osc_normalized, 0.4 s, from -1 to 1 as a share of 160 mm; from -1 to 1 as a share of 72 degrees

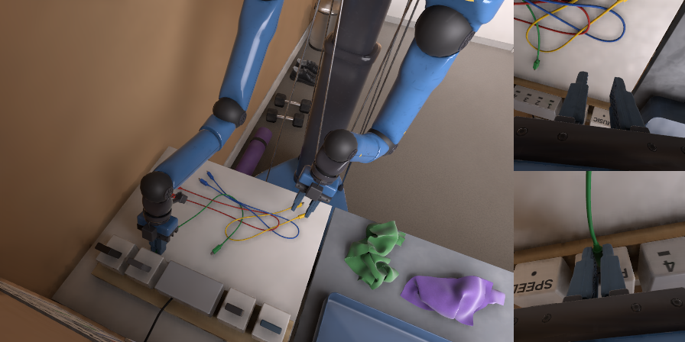R 688 -204 815, 35 4 -94, -12 99 0, 11. L 418 98 907, 35 -12 -93, -9 98 -16, 29. Base. Camera 840 173 1656, -51 -27 -82, -50 87 3

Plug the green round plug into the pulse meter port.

[0.000, 0.000, 0.000, 0.005, 0.001, -0.001, 0.45, 0.000, 0.000, 0.000, 0.000, 0.000, 0.000, 0.37, -0.003, 0.000, -0.001]
